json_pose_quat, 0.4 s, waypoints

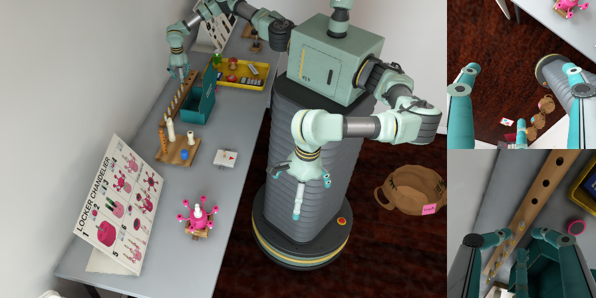R 183 -710 106, 0 0 -100, -48 88 0, 39, tips 0 -28 146, 24 14 146, -24 14 146. L 555 257 402, 0 0 -100, 0 -100 0, 142, tips 0 82 147, 71 -41 147, -71 -41 147. Base. Camera 1138 567 1236, -48 -50 -72, -70 71 -2
{"right": {"position": [0.183, -0.710, 0.106], "rotation": [0.000, 0.249, -0.969, -0.001], "gripper": 0.039, "thumb": [0.000, -0.028, 0.146], "index": [0.024, 0.014, 0.146], "middle": [-0.024, 0.014, 0.146]}, "left": {"position": [0.555, 0.257, 0.402], "rotation": [0.000, -1.000, 0.000, 0.001], "gripper": 0.142, "thumb": [0.000, 0.082, 0.147], "index": [0.071, -0.041, 0.147], "middle": [-0.071, -0.041, 0.147]}, "base": [0.000, 0.000, 0.000]}

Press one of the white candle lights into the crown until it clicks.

{"right": {"position": [0.182, -0.710, 0.097], "rotation": [0.000, 0.248, -0.969, 0.000], "gripper": 0.033, "thumb": [0.000, -0.024, 0.146], "index": [0.020, 0.012, 0.146], "middle": [-0.021, 0.012, 0.146]}}
